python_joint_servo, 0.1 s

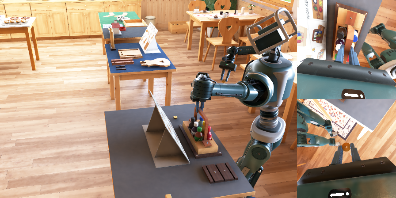R joints 98 83 -101 123 -68 70 -55, 348 -257 1064, 0 48 -88, 100 1 0, 24. L joints 114 56 -118 132 -85 75 26, 333 205 1042, -1 0 -100, -72 -69 1, 15. Torso joints 482. Base. Camera -199 1610 1904, 47 -74 -47, -84 -54 1
right.servo_j([1.709, 1.452, -1.756, 2.151, -1.179, 1.214, -0.965])
right.gripper.move(0.024)
left.servo_j([1.983, 0.979, -2.059, 2.304, -1.487, 1.317, 0.452])
left.gripper.move(0.015)
torso.move(0.482)
base.move(0.000, 0.000, 0.000)

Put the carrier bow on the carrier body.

right.gripper.move(0.000)
left.servo_j([1.970, 0.977, -2.064, 2.303, -1.503, 1.309, 0.457])
left.gripper.move(0.000)
